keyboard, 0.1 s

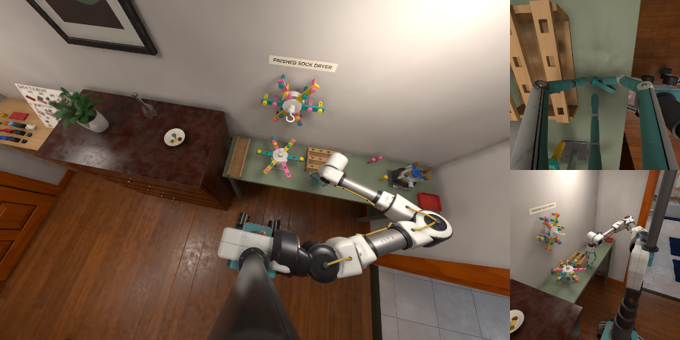R 386 1006 330, 6 100 7, -67 9 -73, 34, tips 0 -23 199, 20 12 199, -20 11 199. Base. Camera 1851, -1 93 36, 100 1 0

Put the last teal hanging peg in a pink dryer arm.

> d1 f6 x3 thumb 0 2 0 index -2 -1 0 middle 2 -1 0
